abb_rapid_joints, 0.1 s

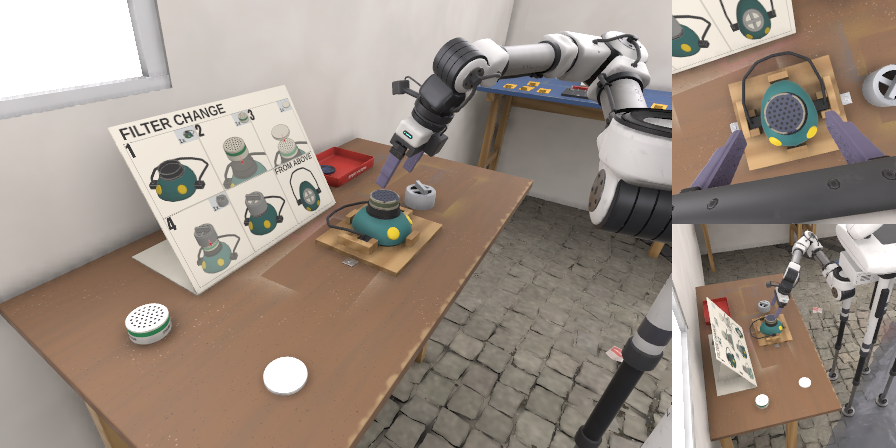R joints 78 109 -69 139 -84 80 69, 616 -15 975, 40 -2 -92, -5 -100 0, 90. Torso joints 562. Base. Camera 302 644 1280, 49 -71 -51, -82 -58 2
MoveAbsJ [77.8,108.6,-68.9,139.1,-84.3,80.1,69.3], vmax, fine, tool0;
g_MoveTo 89.9;
Set_torso [562.1];
Set_base [0.0,0.0,0.0];

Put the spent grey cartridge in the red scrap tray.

MoveAbsJ [76.4,107.3,-73.9,138.9,-88.8,77.9,70.1], vmax, fine, tool0;
g_MoveTo 82.0;
Set_base [-0.2,0.2,0.0];
